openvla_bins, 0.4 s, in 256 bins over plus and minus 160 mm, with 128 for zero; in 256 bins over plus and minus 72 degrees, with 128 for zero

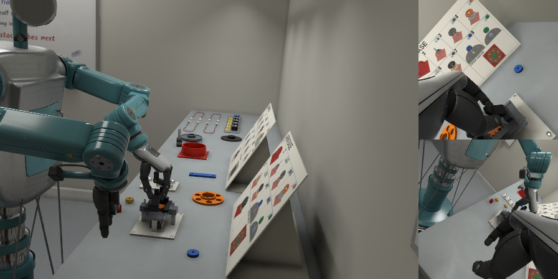R -209 174 848, -7 97 25, -7 -25 96, 20, tips 15 22 124, 15 72 126, 7 43 74. L -144 150 1128, -5 97 25, -99 -9 14, 6, tips 16 -33 124, 15 -63 125, 7 -45 62. Base. Camera 533, 7 -97 -24

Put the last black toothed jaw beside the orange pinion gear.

128 128 128 128 128 128 53 128 128 128 128 128 128 128 128 128 129 132 129 128 128 128 0 128 128 128 128 129 128 128 128 128 128 128 128
